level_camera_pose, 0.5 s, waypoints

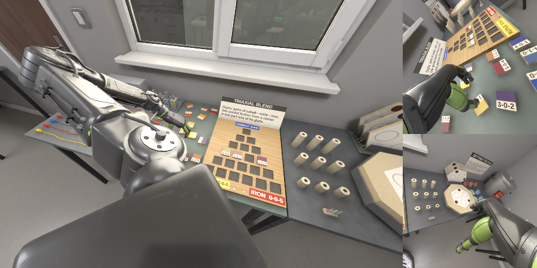R 446 118 -12, 0 100 0, 89 0 46, 96, tips 15 -12 123, 21 106 124, 4 106 125, -13 107 122, -28 104 102. L -111 541 470, 3 100 0, -100 3 6, 48, tips 15 -15 124, 24 -78 125, 6 -78 126, -10 -41 66, -21 -39 59. Base. Head 63 49. Camera 597, 0 75 66, 100 0 0
R611529247500600500589500546096t500500500i500500500m500500500r500500500l500500500 L472635367503600500400503506048t500500500i500500500m500500500r500500500l500500500 B500500500 E500500

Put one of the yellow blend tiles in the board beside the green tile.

L464639370502600501401502487048m501501500l501500500 E499500
